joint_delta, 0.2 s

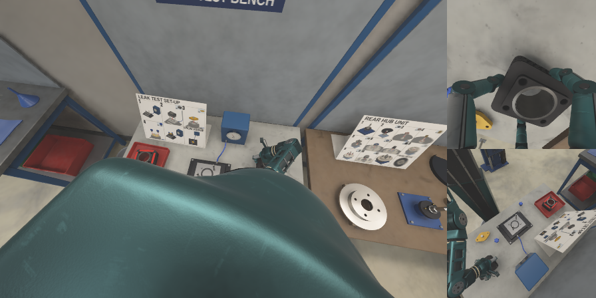R joints 10 23 61 35 -106 61, 468 -7 73, -1 1 -100, 38 -92 -1, 97, tips 0 -41 151, 54 31 152, -58 33 153. Torso joints 810. Base. Camera 85 33 903, 36 23 -90, 53 -85 0

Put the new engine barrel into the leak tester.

R497492527497490511485t500520494i451471485m551472488
